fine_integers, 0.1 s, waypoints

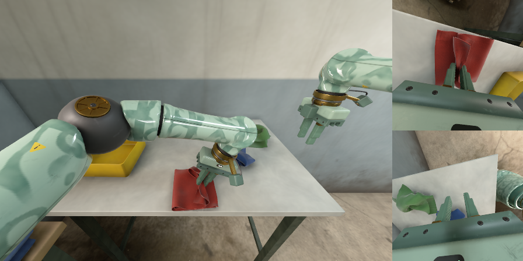R 589 -371 993, 0 0 -100, -100 -1 0, 30. L 505 -21 874, 0 41 -91, -1 91 41, 12. Base. Head 0 32. Camera 226 0 1243, 85 0 -52, 0 -100 0
58859,-37067,99294,-22328,22077,-29,2959,50482,-2115,87440,-110,30714,6600,1246,0,0,0,-1,5513

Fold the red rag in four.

58861,-37021,99286,-22329,22077,-30,2959,50549,-2061,87453,-116,30713,6623,1305,1,11,-2,-23,5509
